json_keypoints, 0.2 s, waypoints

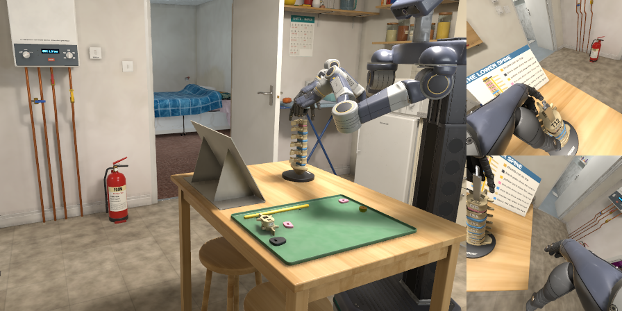R 352 -422 1038, 0 0 -100, 100 0 0, 96, tips 15 -12 123, 21 106 124, 4 106 125, -13 107 122, -28 104 102. L 435 -189 1021, 0 -37 -93, -100 -3 1, 60, tips 15 5 124, 15 -97 125, 7 -44 75, -10 -41 65, -21 -39 59. Base. Camera 822 1497 1275, -5 -97 -25, -100 5 1
{"right": {"points": [352.0, -422.5, 1158.1, 293.7, -422.3, 1038.3, 409.7, -422.3, 1038.0], "thumb": [15.0, -12.0, 123.1], "index": [21.1, 105.6, 124.2], "middle": [4.0, 106.3, 125.3], "ring": [-12.5, 106.7, 121.6], "little": [-28.1, 104.4, 102.2]}, "left": {"points": [434.6, -145.0, 1132.4, 394.8, -190.0, 1021.1, 474.8, -187.7, 1020.3], "thumb": [15.0, 4.8, 124.2], "index": [15.0, -96.6, 125.3], "middle": [6.5, -43.7, 74.5], "ring": [-9.9, -40.6, 65.2], "little": [-21.3, -39.0, 59.2]}, "base": [0.0, 0.0, 0.000]}

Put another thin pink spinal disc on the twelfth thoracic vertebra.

{"right": {"points": [351.8, -421.8, 1158.5, 293.6, -421.7, 1038.5, 409.6, -421.7, 1038.4]}, "left": {"points": [435.6, -125.2, 1152.4, 403.0, -169.9, 1041.0, 468.4, -168.0, 1040.3], "thumb": [15.0, -6.1, 120.2], "index": [15.0, -84.6, 116.3], "middle": [6.5, -43.7, 74.7], "ring": [-9.9, -40.7, 66.0], "little": [-20.9, -39.0, 59.2]}, "base": [0.3, 0.2, -0.001]}
